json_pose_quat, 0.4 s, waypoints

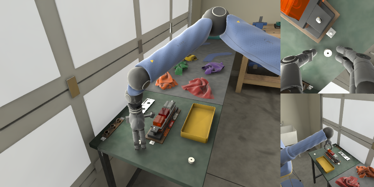R 780 38 823, -1 1 -100, -66 75 1, 60, tips 0 -45 176, 15 38 178, -15 38 178. Base. Camera 373 521 1465, 52 -68 -51, -82 -57 -9
{"arm": {"position": [0.780, 0.038, 0.823], "rotation": [0.002, 0.352, -0.936, -0.006], "gripper": 0.060, "thumb": [0.000, -0.045, 0.176], "index": [0.015, 0.038, 0.178], "middle": [-0.015, 0.038, 0.178]}, "base": [0.000, 0.000, 0.000]}

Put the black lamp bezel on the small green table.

{"arm": {"position": [0.776, 0.016, 0.886], "rotation": [0.003, 0.400, -0.916, -0.003], "gripper": 0.069, "thumb": [0.000, -0.047, 0.177], "index": [0.015, 0.044, 0.178], "middle": [-0.015, 0.044, 0.178]}}
